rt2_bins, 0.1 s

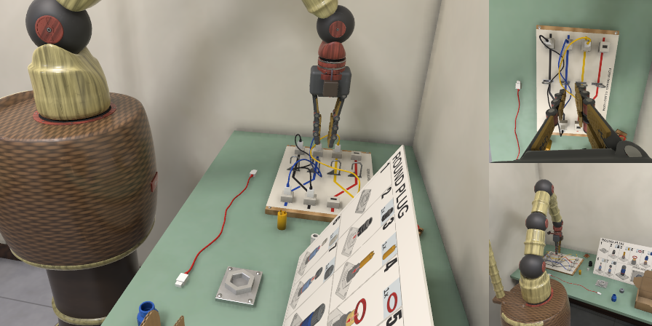R 629 85 124, 1 9 -100, 100 -8 0, 20. Camera 468 -887 531, -4 89 -45, 100 4 0

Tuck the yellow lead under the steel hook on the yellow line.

0 122 136 122 120 129 132 216
